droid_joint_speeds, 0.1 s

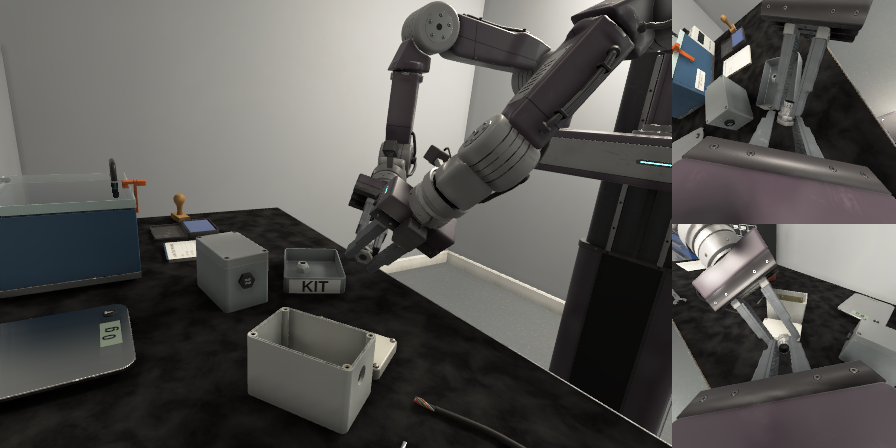R joints 19 70 107 117 62 165, 540 -136 967, 66 60 -45, 74 -61 26, 19. L joints -15 76 64 71 42 10, 560 -115 956, 15 -70 -70, -74 39 -55, 32. Torso joints 804. Camera 907 354 1176, -51 -82 -28, -86 51 6

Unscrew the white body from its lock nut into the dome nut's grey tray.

[0.00, 0.00, 0.00, 0.00, 0.00, 0.00, 1.00, 0.02, 0.04, -0.09, -0.06, 0.03, 0.06, 0.71, 0.000]
